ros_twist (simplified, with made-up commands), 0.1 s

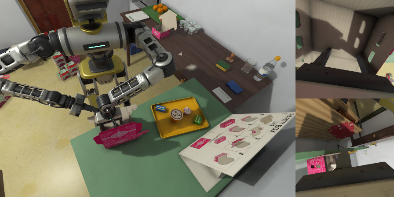R 274 -93 849, 30 81 -50, -94 35 0, 0. L 390 -25 853, 0 0 -100, 0 -100 0, 80. Base. Camera 735 -4 1570, -51 25 -82, 34 94 7

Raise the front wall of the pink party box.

right_twist: {linear: {x: 0.035, y: 0.051, z: -0.089}, angular: {x: 0.00, y: -0.01, z: -0.07}}
right_gripper: {position: 0.000}
left_twist: {linear: {x: 0.000, y: 0.000, z: 0.000}, angular: {x: 0.00, y: 0.00, z: 0.00}}
left_gripper: {position: 0.080}
cmd_vel: {linear: {x: 0.000, y: 0.000}, angular: {z: 0.00}}
